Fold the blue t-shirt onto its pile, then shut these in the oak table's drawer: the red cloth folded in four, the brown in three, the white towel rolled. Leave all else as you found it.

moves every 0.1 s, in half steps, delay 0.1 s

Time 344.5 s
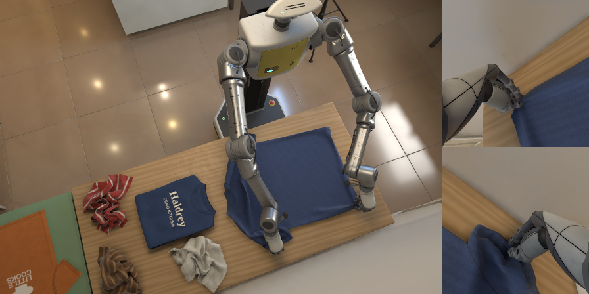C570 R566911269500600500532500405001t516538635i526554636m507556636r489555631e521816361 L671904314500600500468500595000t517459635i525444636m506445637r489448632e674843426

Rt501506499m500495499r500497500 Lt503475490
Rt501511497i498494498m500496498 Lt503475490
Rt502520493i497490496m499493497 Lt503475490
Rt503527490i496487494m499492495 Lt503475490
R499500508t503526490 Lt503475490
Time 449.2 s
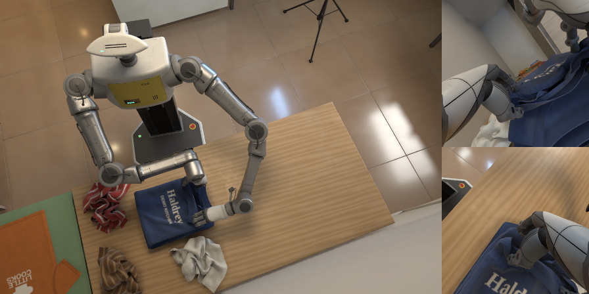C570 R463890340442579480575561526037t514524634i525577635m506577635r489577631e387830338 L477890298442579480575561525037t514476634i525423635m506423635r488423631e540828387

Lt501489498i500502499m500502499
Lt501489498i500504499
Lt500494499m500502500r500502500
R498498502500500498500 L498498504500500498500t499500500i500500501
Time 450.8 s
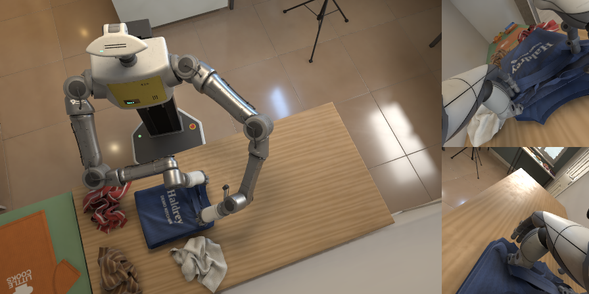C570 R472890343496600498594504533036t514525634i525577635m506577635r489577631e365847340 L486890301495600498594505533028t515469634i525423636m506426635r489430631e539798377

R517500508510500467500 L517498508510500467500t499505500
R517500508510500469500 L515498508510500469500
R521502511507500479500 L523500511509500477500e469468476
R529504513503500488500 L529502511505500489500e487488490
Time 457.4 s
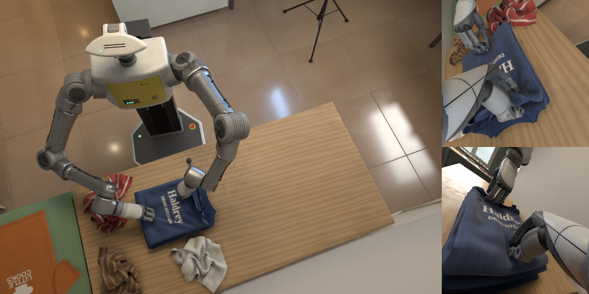C570 R415894304537593492591462483009t517539634i525564635m506564635r489564631e306860365 L468891336533593517583463542035t514475634i525423636m506423636r489423631e512763363

Rt500497500 L546504520m500501499
L548504520
Rt499496501 L548504522e547516528
Rr500499500 L548506524i500505499m500501500e551522530
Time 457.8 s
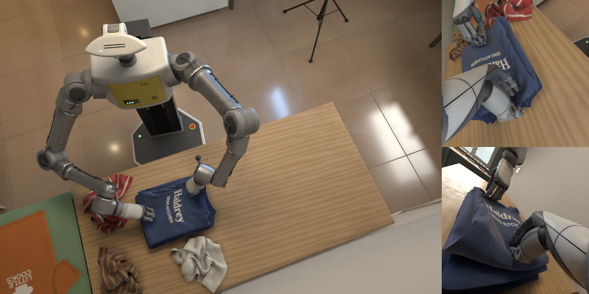C570 R415894304537593492591462483007t517540633i525564635m506564635r489564631e306860365 L477892339533593517583463542037t514475634i525420636m506423635r489423631e521764368

Rt500501500i500498499m500499499r500495500e506504501 L550508524i499508499e551524532
Rt500505499i499495499m500497499 L550506522i499510498e548524534
Rt500505499i499496499m500498499r500496500 L537486510i499511498e542514535
Rt499502500r500498500 L523462497i499511498e534504534
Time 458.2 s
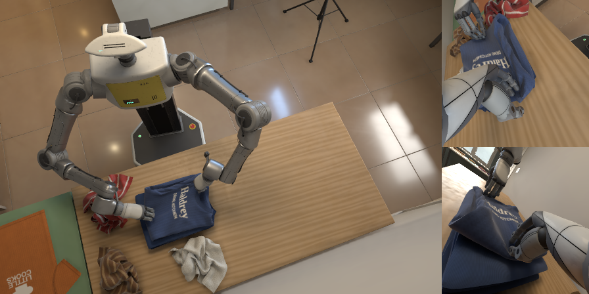C570 R415895305537593493591462482003t517543633i525562634m506563635r489561632e306861366 L486892343532593516583464542038t514475634i525418636m506424635r489423631e533768376

Rt499499500m500499500r500498500 L511448489e528500532
Rt499497501i500501501 L504446482i500498501m500499500e525502527
Rt499497501m500500501 L495456459500498502500i501495501e511512507
Rt499496501i501501501r500499500 L488468434498496504500e497520488
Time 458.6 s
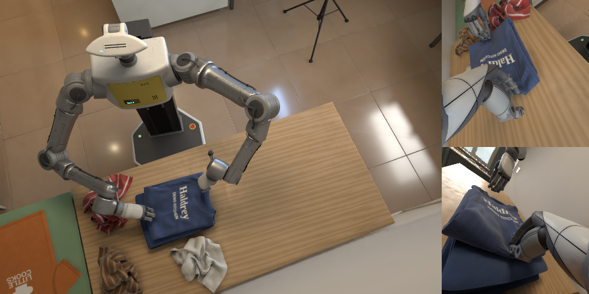C570 R416895304537593493591463483000t518544632i524560634m506561634r489558632e306861366 L490882341533593517583463542033t514475634i524428634m506424635r489423631e540767384

L483476421495496505500e485520474
Rr500499500 L481478419495496507500e483522472
Rr500499500 L483476421495494507500
Rt499498501 L483474423495494507500
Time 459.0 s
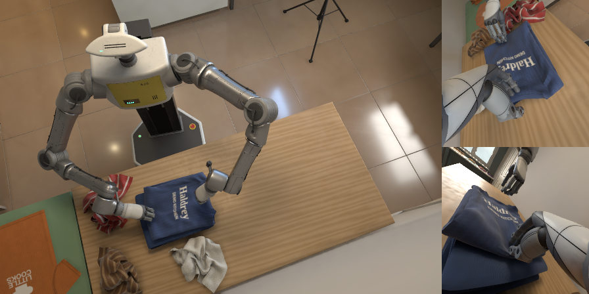C570 R416895304537593493591463483003t517542633i525561635m506561635r489557632e306861366 L487877325528595516583468545035t514475634i525424635m506423635r489423631e538771381

L483474423495496507500
L484478428495496505500
L489486456496498503500
hold
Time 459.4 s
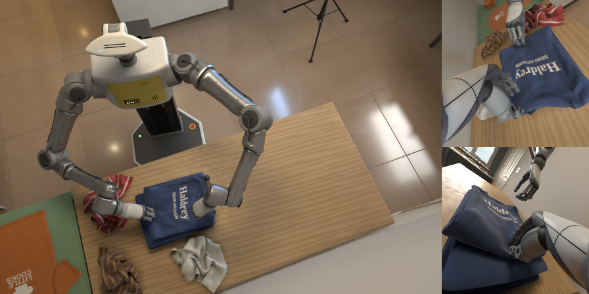C570 R416894304537593493591463483003t517542633i525561635m506561635r489557632e306861366 L483871307523596515583473549035t514475634i525424635m506423635r489423631e533776374

L500498502
hold
hold
hold
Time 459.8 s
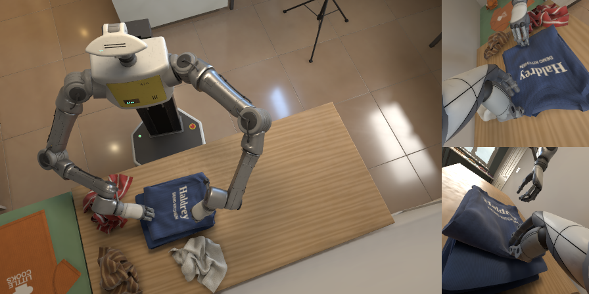C570 R416894304537593493591463483003t517542633i525561635m506561635r489557632e306861366 L483871305522597513583474549035t514475634i525424635m506423635r489423631e533776374

R500500500
L500500502
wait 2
L500498502
hold
R500494504 L506486497498494502500
R501482506 L516464488495486505500
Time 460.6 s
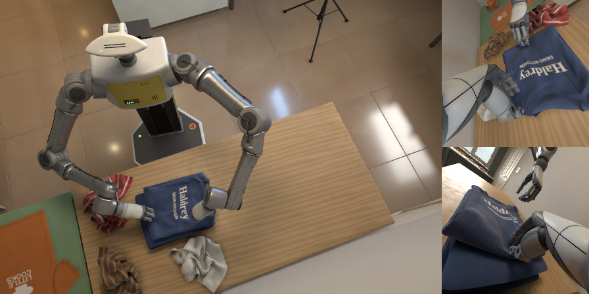C570 R416895304537593493591463482003t517542633i525561635m506561635r489556632e306861366 L483871305522597513583474549035t514475634i525424635m506423635r489423631e533776374

R501472510 L522450483493482507500
R501468512 L524446481493482507500
R501470512t499497500i500503500m500502500r500507500 L524446481493482507500
R501470510 L524446481493480509500
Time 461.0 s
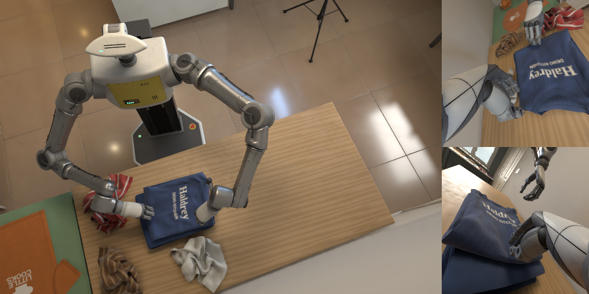C570 R416889306537593492591463482005t517540634i525561635m506561635r489557632e305859365 L488861301515598511577481562035t514475634i525424635m506423635r489423631e537772379

R507476527m500502500r500507500 L518458486495484507500
R515490560 L509480493
R518500583 L500494500
R520502589
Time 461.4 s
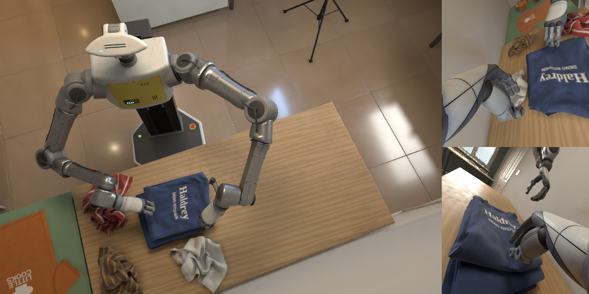C570 R417885312536593492591463482010t516537634i525564635m506563635r489564632e304861368 L491854298510599510571486569035t514475634i525424635m506423635r489423631e539770382

R516508570
R508518533
R501528508
R498532502
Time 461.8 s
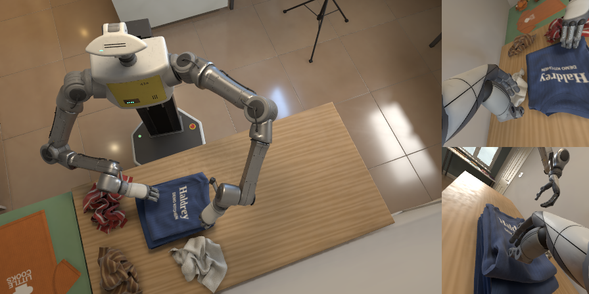C570 R421887326537593492591463482010t516537634i525564635m506563635r489564632e305867375 L491854298510599510571486569035t514475634i525424635m506423635r489423631e538770381

R498530502
R500528502
R494522499t500499501
R486516496e496502503
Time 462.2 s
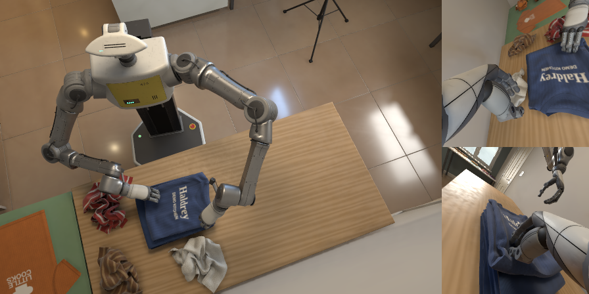C570 R420894326537593492591462483007t517540633i525564635m506564635r489564632e305869377 L491854298510599510571486569035t514475634i525424635m506423635r489423631e538770381

R483514492t499494502
R481510490t498490503
R479508487t497486504
R475508489t497484505
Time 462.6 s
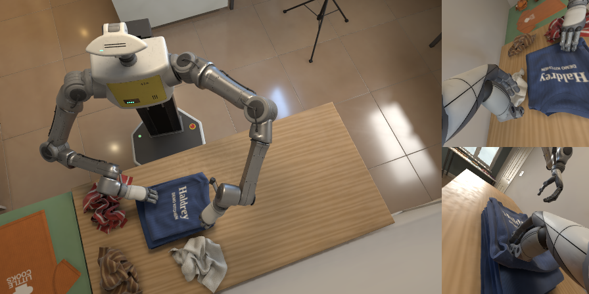C570 R417895325537593493591462483001t518547631i525564635m506564635r489565632e302868378 L491854298510599510571486569035t514475634i525424635m506423635r489423631e538770381

R473506491t497482505
R475506491t496480505
R477494493t496478505
R482472498t496476505
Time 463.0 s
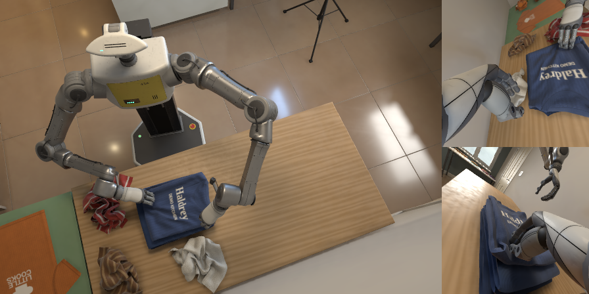C570 R413895323537593493591462483001t518547632i525564635m506564635r489565632e299865378 L491854298510599510571486569035t514475634i525424635m506423635r489423631e538770381

R488456503t496478503
R489446505
R491448505t500499499
R496468503t502511498 L500498504
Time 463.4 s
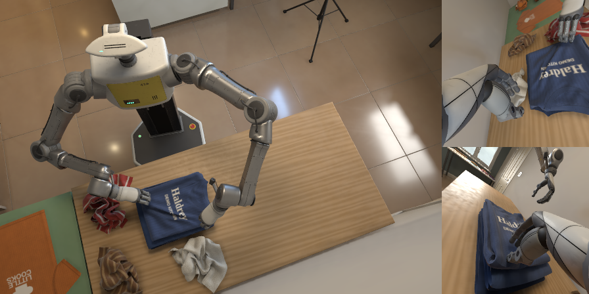C570 R410887323537593492591463482025t514523637i525564635m506564635r489565632e296861376 L491854297510599510571486569035t514475634i525424635m506423635r489423631e538770381

Rt502514498
Rt502511498
R500498502t501506499
R502498500t500500499i500502500m500503500r500502500
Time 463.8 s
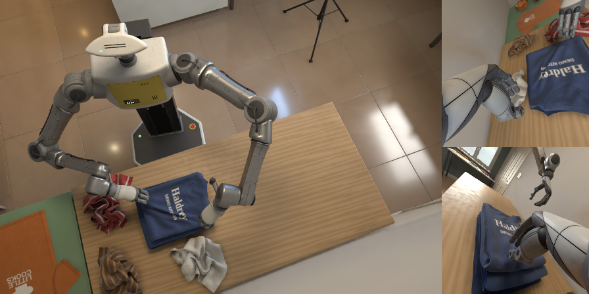C570 R410883323537593492591463482013t516535635i525564635m506564635r489565632e295859375 L491854298510599510571486569035t514475634i525424635m506423635r489423631e538770381

R519498478t499495500i500506500m500506500r500506500
R538498452t499491500i500509500m500509500r500509500
R548498439i500508500m500507500
R550496437
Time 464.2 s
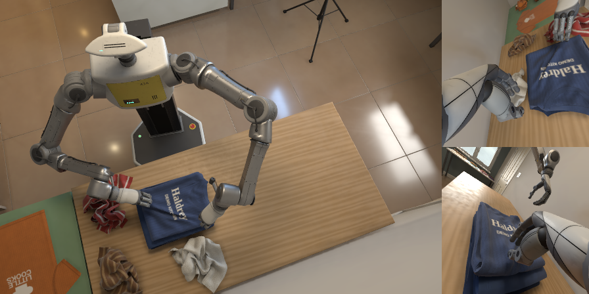C570 R414883318537593493591463483021t515532634i525569635m506569635r489570632e299859370 L490854298510599510571486569035t514475634i525424635m506423635r489423631e538770381

R548496439m500502500
R545496441r500501500
R548496439
R545498441
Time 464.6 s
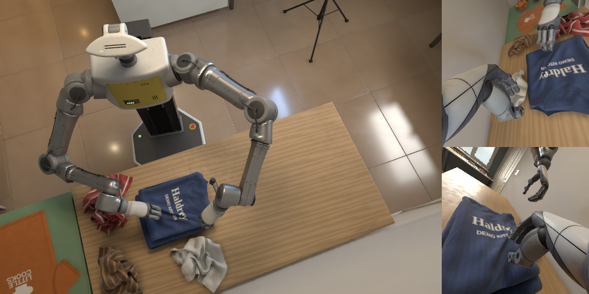C570 R425883303537593493591463483030t515528634i525574635m506574635r489574632e312857359 L491854298510599510571486569035t514475634i525424635m506423635r489423631e538770382

R529512463
R509526489
R498534502
R498536504
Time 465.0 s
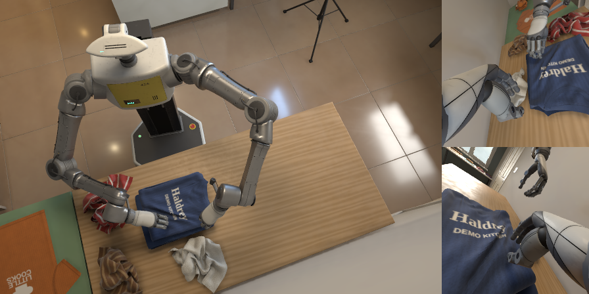C570 R431886295536593493591463483030t515528634i525574635m506574635r489574632e320857353 L491854298510599510571486569035t514475634i525424635m506423635r489423631e538770382

R498536504
R498534502
R492522497
R485514494
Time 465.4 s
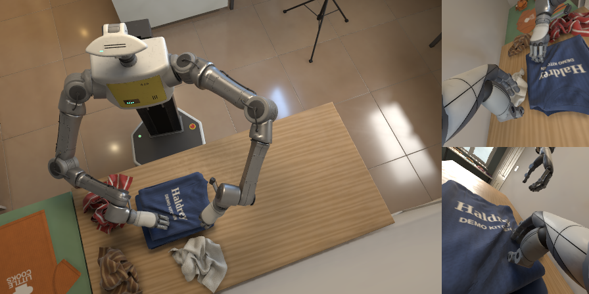C570 R431893295537593493591462483028t515530633i525574635m506574635r489574632e321860355 L491854298510599510571486569035t514475634i525424635m506423635r489423631e538770382

R481512490t499495502
R479508487t498491502
R479506489t498487503
R477504491t497484503
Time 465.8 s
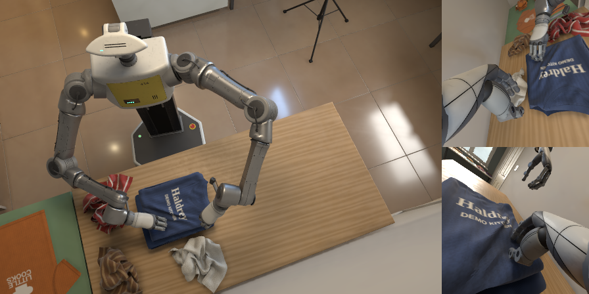C570 R428894293537593493591463483020t517538632i525574635m506574635r489574632e319859355 L491854298510599510571486569035t514475634i525424635m506423635r489423631e538770381

R480486496t497482504
R486466498t496480504
R492452503t497484502
R494444503
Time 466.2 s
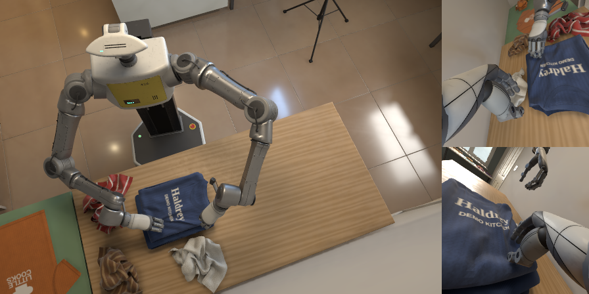C570 R425891292537593493591463482033t514525635i525574635m506574635r489574632e317857355 L491854298510599510571486569035t514475634i525424635m506423635r489423631e538770382

R494444503t501504499
R495450505t502509499
R498468504t502510499
R498488502
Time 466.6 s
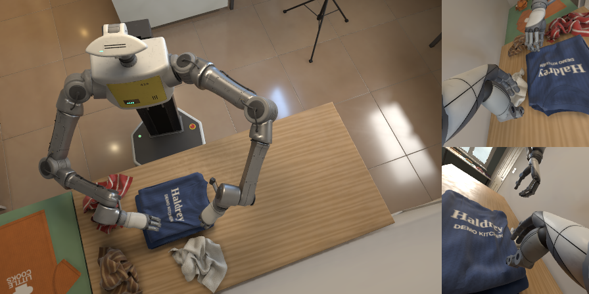C570 R424880292537593492591463483036t514522635i525574635m506574635r489574632e314852353 L491854298510599510571486569035t514475634i525424635m506423635r489423631e538770382

hold
hold
R469480510505508509500t500498500i500502500m500502500r500502500 L480496514500496500500i500499500r500501500
R437460519508516519500 L463494524500492500500t500495499i499501500m500501500
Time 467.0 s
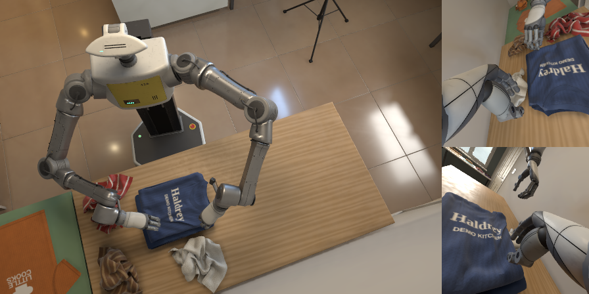C570 R423878293536593493591464482030t515527634i525574635m506574635r489575632e314852352 L490854298510599510571486569035t514475634i525424635m506423635r489423631e538770382

R425454523509518523500 L455490527500492500500t500499500i500500501
R425456523509518523500 L455492527500492500500t500498500i500501500
R425456521509518523500 L457494525500490500500t500494499i500503499m500502499
R427458522509516523500 L459494525500490500500t500501500i500501500m500500501
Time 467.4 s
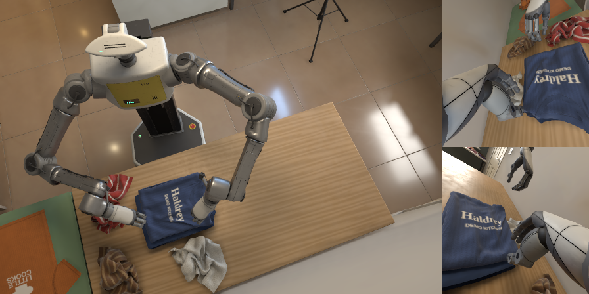C570 R406869297519598495592481467034t514525634i525576635m506576635r489576632e303844354 L481853303509599511566486574032t515473634i525424635m506424635r489424631e536764382

R427458522509516523500 L461494526500490500500
R427458522511518524500 L459494525500492500500m500499501
R427456522511518525500 L456494527500492500500
R431458520509516523500 L461494526500492500500
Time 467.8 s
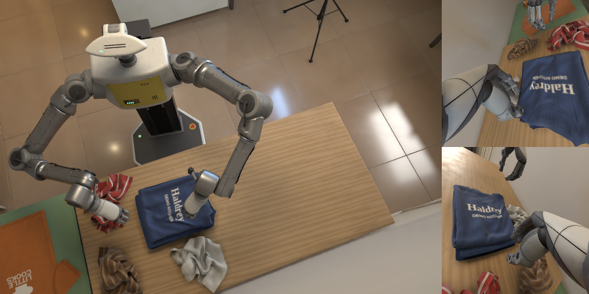C570 R389860302501600501589499454034t514525634i525576635m506576635r489576632e293832355 L471852308508599511561486578033t515474634i525425636m506424636r489424631e531756380

R458474513506510515500 L478496516500494500500
R487490507 L493498507
hold
hold
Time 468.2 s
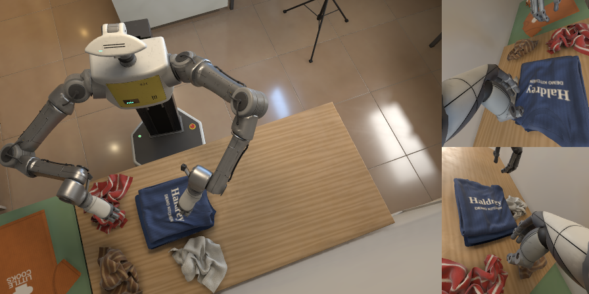C570 R381855304493600504585508449034t514525634i525576635m506576635r489576632e289824356 L467852311508599511558486580033t515474634i525425636m506424636r489424631e527751379

hold
hold
L500496504
R500498504 L500496504
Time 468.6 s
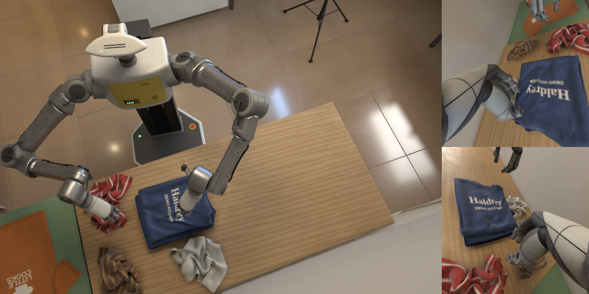C570 R381855304493600504586509449034t514525634i525576635m506576635r489576632e289824355 L467852311508599511558486580033t515474634i525425636m506424636r489424631e527751379

L500496502
hold
hold
hold
B499497500
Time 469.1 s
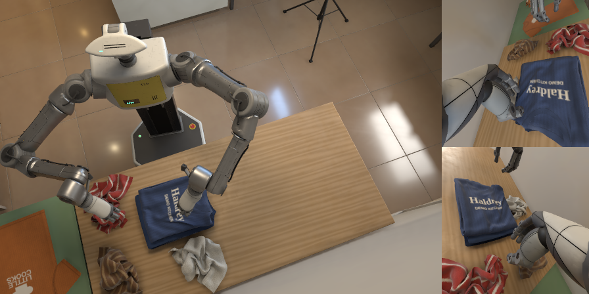C570 R381855304493600504586509449034t514525634i525576635m506576635r489576632e288824356 L467851311508599511558486580033t515474634i525425636m506424636r489424631e527751379

B495487500
L498498504 B490475500
B485463500
R487498505 B482453500
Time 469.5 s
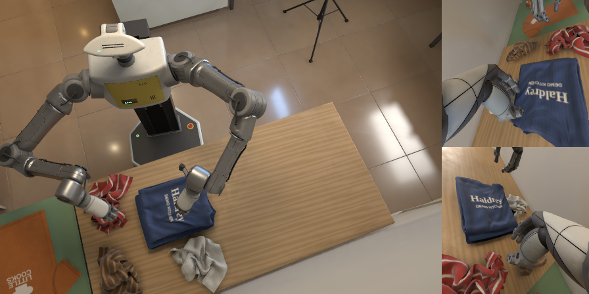C570 R377855305492600505585509449034t514525634i525576635m506576635r489576632e283824357 L463852312507599512558486580033t515474634i525425636m506424636r489424631e521751381

B480447500
B478445500
B479447500
B482453500
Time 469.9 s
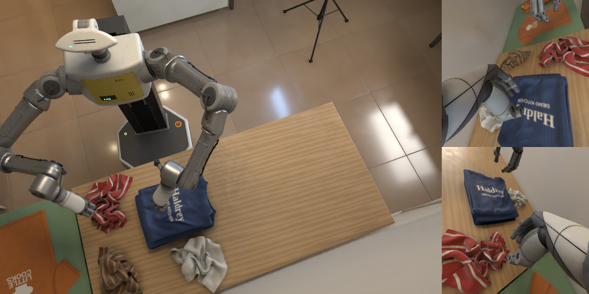C570 R351855309493600504586508449034t514525634i525576635m506576635r489576632e259824361 L437851316508599511558486580033t515474634i525425636m506424636r489424631e497751385

B484461500
B488472500
B494484500
hold
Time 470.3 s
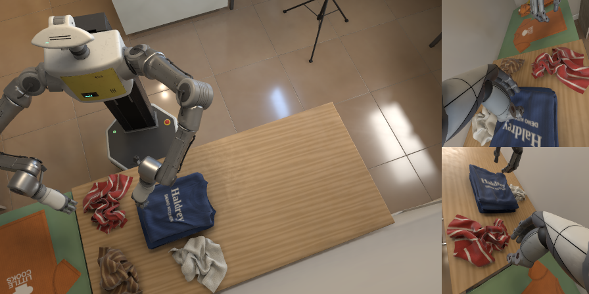C570 R333855313493600504586508449034t514525634i525576635m506576635r489576632e241824364 L419851320509599511558486580033t515474634i525425636m506424636r489424631e479751389

hold
hold
hold
hold
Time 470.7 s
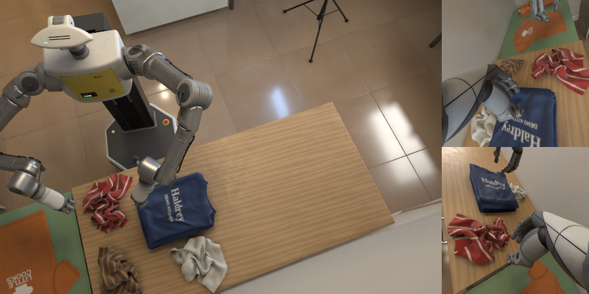C570 R333855313492600505586509449034t514525634i525576635m506576635r489576632e240824364 L419852320508599512558486580033t515474634i525425636m506424636r489424631e478751389

hold
hold
hold
hold
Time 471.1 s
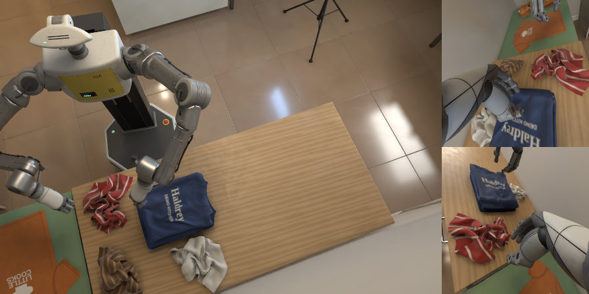C570 R332855313493600504586508449034t514525634i525576635m506576635r489576632e239824365 L418851320508599511558486580033t515474634i525425636m506424636r489424631e477751388

hold
hold
hold
hold
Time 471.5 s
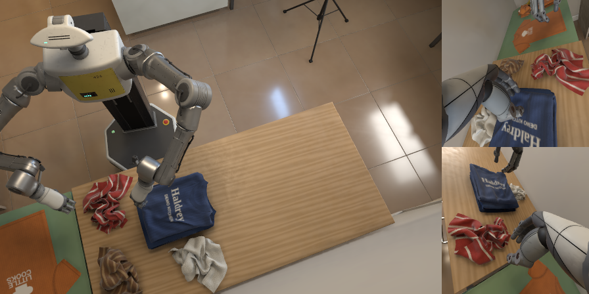C570 R332855313493600504586509449034t514525634i525576635m506576635r489576632e239824364 L418851320508599511558486580033t515474634i525425636m506424636r489424631e477751389

hold
L498498504
L479500506497504506500
L449502508494510515500e506528487
L418502510491514527500e508542483
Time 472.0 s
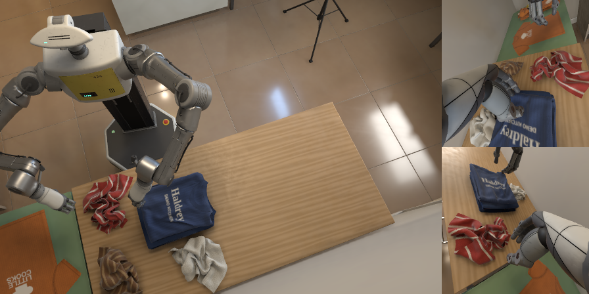C570 R332855313493600504586509449034t514525634i525576635m506576635r489576632e239824364 L415852320505599510560489579033t515474634i525425636m506424636r489424631e478752388

L392498511486516537500e511554479
R500498502 L374490511481514544500e515572476
L372478511476508550500e519590476
L383468504472498549500e524604481
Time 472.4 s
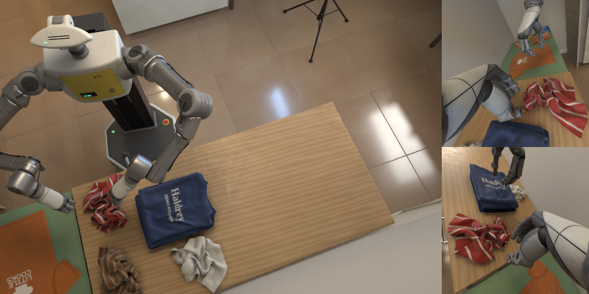C570 R332855313493600504586509449034t514525634i525576635m506576635r489576632e239824365 L389850322478598499568516572033t515474634i525425636m506424636r489424631e479761384

L406464497472486545500e524616485
L441472491475474537500e527630493
L475486489481464526500e524634501
L509510493491458509500e519634506
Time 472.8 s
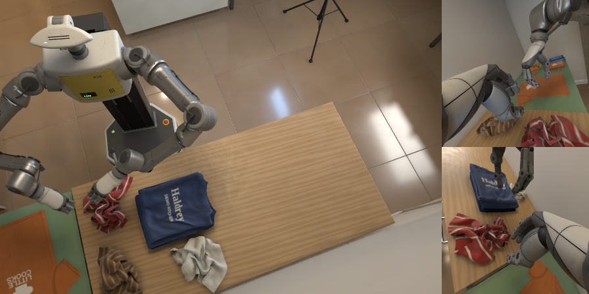C570 R332855313493600504586509449034t514525634i525576635m506576635r489576632e239824365 L370843319453586477550546573033t515474634i525425636m506424636r489424631e482781381

L534536506503458492500e516634516
L549560526514464482500e513624524
L559574547523472473500e509614529
L559576565528482465500e510600533
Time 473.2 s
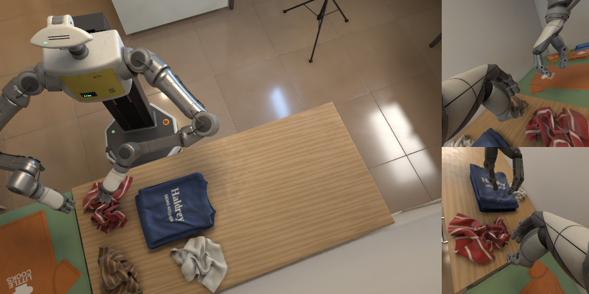C570 R332855313493600504586509449034t514525634i525576635m506576635r489576632e239824365 L378853321468590471530538587033t515474634i525425636m506424636r489424631e487807384

L555572577531494463500e504584533
L549562578530500467500e502568530
L540548571527504473500e501554526
L529532558521506478500e500538518
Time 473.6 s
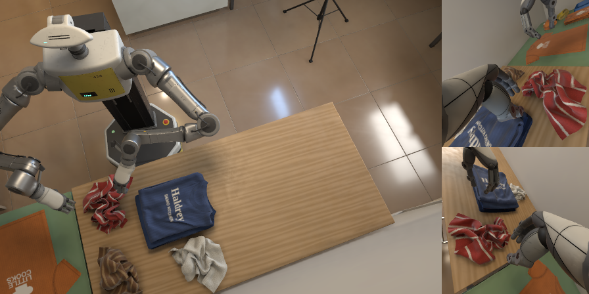C570 R332855313493600504586509449034t514525634i525576635m506576635r489576632e239824365 L391868338491599492532511594033t515474634i525425636m506424636r489424631e488826392

L518520538514506486500e499522510
L508508519
hold
hold
